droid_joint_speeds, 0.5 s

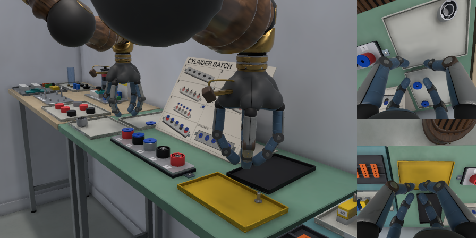R joints 84 55 -106 115 52 -91 -9, 519 -383 114, 0 0 -100, 71 70 0, 23, tips 0 -21 179, 21 0 178, 0 21 178, -21 0 179. L joints -56 49 101 103 -48 -91 -111, 588 282 72, -1 0 -100, -50 87 0, 60, tips 0 40 179, 40 0 179, 0 -40 179, -39 0 178. Torso joints 551. Base. Camera 11 -828 371, 58 77 -26, 80 -60 1

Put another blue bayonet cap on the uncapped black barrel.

[0.01, 0.00, 0.00, 0.01, 0.00, 0.00, 0.00, 0.88, 0.000, 0.000, 0.000, 0.000, 0.000, 0.000, 0.000, 0.000, 0.000, 0.000, 0.000, 0.000, 0.39, 0.17, -0.13, -0.57, -0.20, 0.29, 0.87, 0.69, 0.000, 0.000, 0.000, 0.000, 0.000, 0.000, 0.000, 0.000, 0.000, 0.000, 0.000, 0.000, 0.000, 0.000, 0.000, 0.000]
